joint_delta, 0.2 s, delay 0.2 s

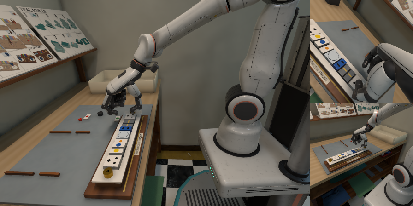R joints 22 -12 130 25 42 -70, 508 -77 90, 0 0 -100, 97 23 0, 28, tips 23 32 156, 24 101 156, 9 62 105, -14 57 93, -30 56 85. Torso joints 362. Base. Camera 371 519 429, 1 -90 -45, -100 2 -6

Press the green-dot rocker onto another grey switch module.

R554591411521653228501t500500499i500500500m500500500r500500500l500500500
